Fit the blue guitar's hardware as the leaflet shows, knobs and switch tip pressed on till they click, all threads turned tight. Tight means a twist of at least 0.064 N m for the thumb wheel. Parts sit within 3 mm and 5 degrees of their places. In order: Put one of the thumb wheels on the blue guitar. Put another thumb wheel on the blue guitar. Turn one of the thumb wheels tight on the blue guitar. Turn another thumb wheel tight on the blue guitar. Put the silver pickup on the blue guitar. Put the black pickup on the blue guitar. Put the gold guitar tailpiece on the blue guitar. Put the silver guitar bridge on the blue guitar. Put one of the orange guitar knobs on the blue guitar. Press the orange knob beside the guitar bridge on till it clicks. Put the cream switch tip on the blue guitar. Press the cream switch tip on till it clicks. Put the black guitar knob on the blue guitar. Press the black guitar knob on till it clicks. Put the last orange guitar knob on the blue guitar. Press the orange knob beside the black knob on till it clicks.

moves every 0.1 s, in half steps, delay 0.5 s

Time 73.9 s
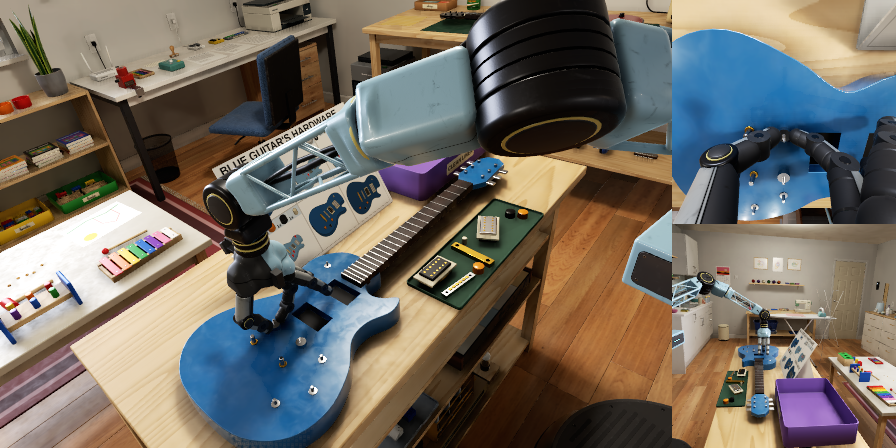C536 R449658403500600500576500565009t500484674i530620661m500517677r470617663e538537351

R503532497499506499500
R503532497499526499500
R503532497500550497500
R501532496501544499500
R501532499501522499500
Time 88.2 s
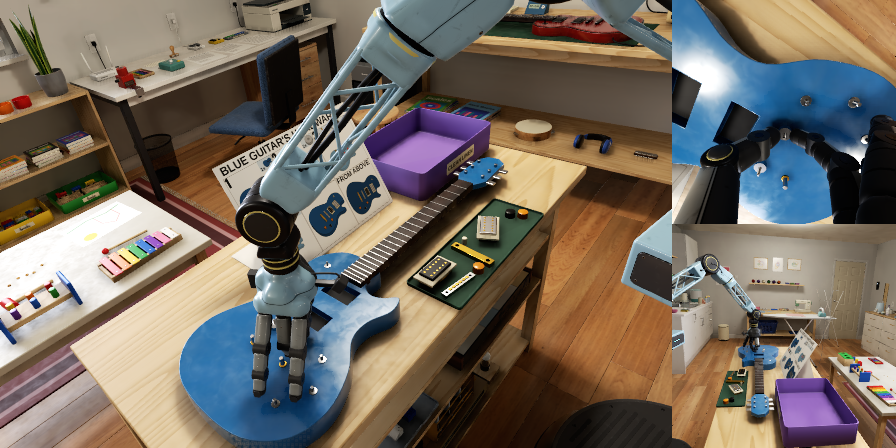C536 R463658390500600500467500405011t500483675i530613666m500518678r470617664e546510376

R501510499499604501500e497526449
R500510500499604501500i500497501m500482493r500495502
R500510500500602500500t500511496i500497501m500480492r500497501
R500510500500600500500t500513495i500497501m500478491r500497501
R500510500501600501500t500512495i500494503m500479491r500496502e499530453
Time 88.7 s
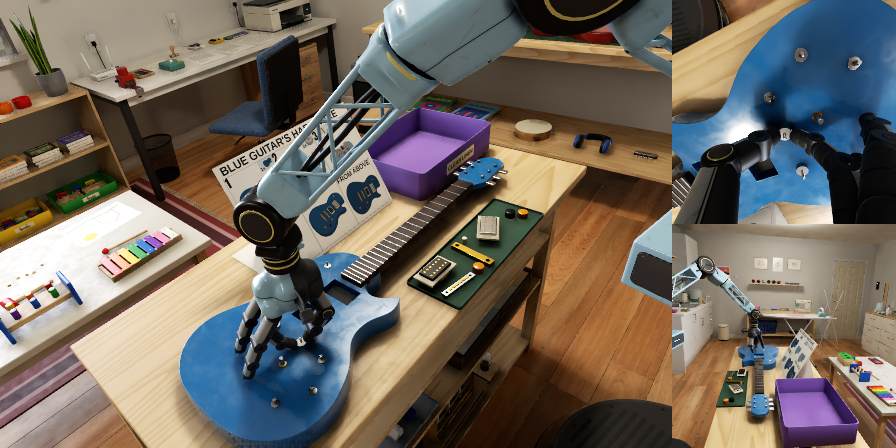C536 R464658390500600500404500471011t500483675i530604672m500518678r470605672e546513363

R500510500501600501500t500510497i500496502m500483494r500498501e499534451
R500510500501600501500t500507498i500501500m500487495r500502499e499540448
R499510501500598500500t500503499i500506497m500492497r500507496e499544448
R499510501501596501500i500510495m500493498r500511494e499542453
R500510503501596501500i500510494r500511494e500536460
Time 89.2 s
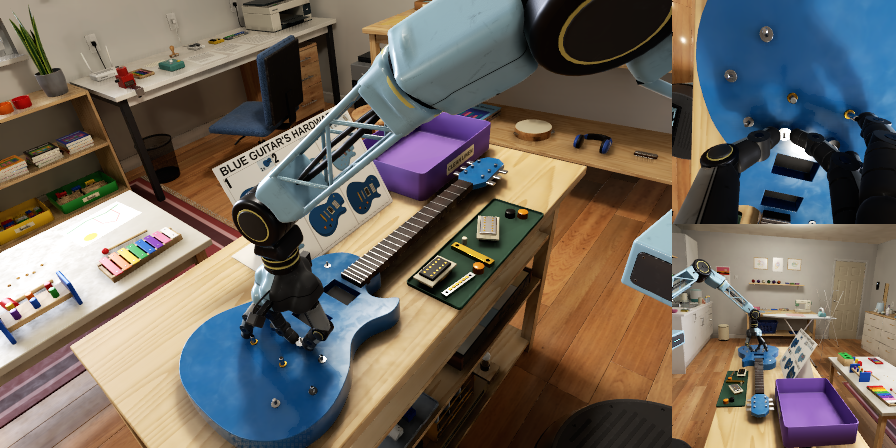C536 R464658390500600500417501556011t500483675i530601674m500518677r470598675e546518352

R500510503501596501500t500504499i500509494r500510494e500534466
R499510501501596501500i500507495m500494498r500507495e499536467
R499512501501594501500i500506496r500506496e500534469
R501512501500592500500e499536470
R501510501501592499500i500503498e500536472
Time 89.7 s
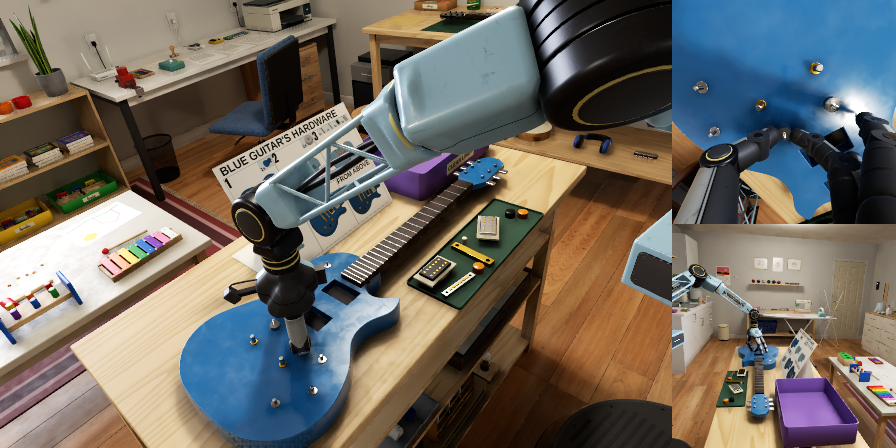C536 R464658390501600500489500599012t500482675i530603673m500518678r470602673e547527340

R499510501501592499500r500501499e499538473
R499512501503592500500e500536475
R499512501501592499500r500501499e500534477
R500512503500592500500e499536479
R499512501500576500500i500501499
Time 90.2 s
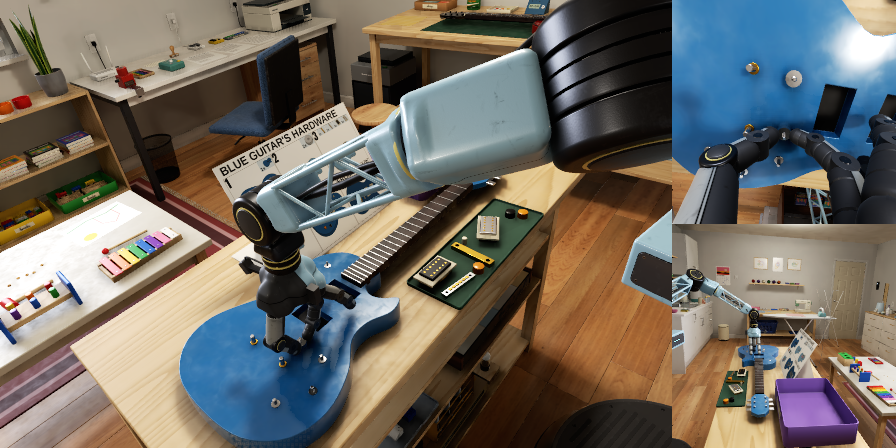C536 R463658390500600499566501575012t500482675i530614666m500517677r470614665e547533333

R500510500501544499500
Rr500501500
hold
hold
R501496501t500502500m500496499
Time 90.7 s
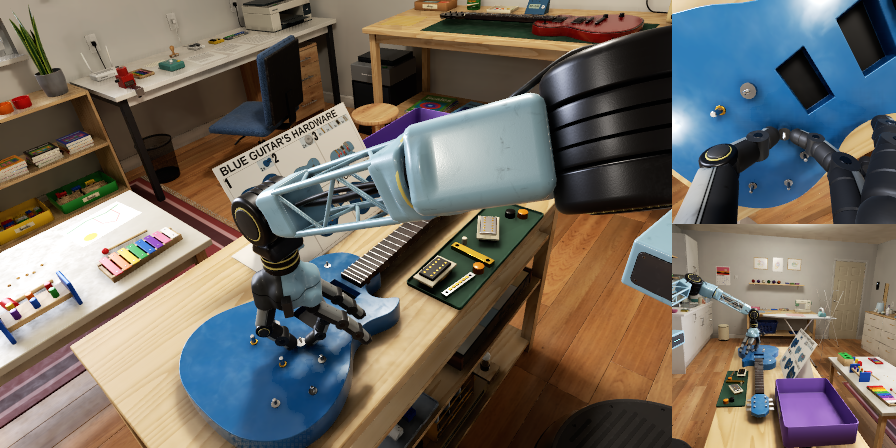C536 R463658390500600499600500505012t500482675i530615665m500518677r470615664e547540328

R501486501500496500500t500501500m500499500
R501484501500466500500t500501500m500500499
R501488501500432500500m500501500e500454531
R501498501501414499500t500499500i500503498r500503497e499424564
R501498501500408500500t500498500i500506496m500501501r500505495e497404593
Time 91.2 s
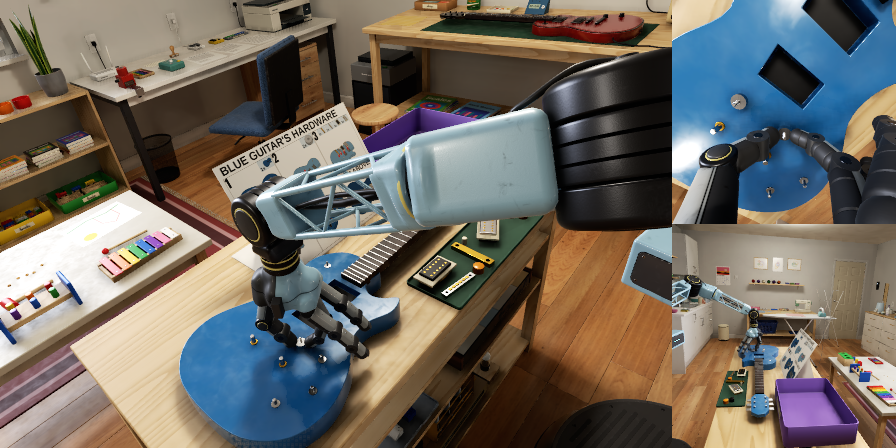C536 R463658390500600500599500486012t500482675i530616664m500518677r470617664e547542326

R500496500500404500500t500497501i500506495r500506494e499414595
R500494500500404500500i500504496r500505496
R499498499500404500500i500503497r500504497
R500500500500404500500t500499500
R503500503500406500500r500501499
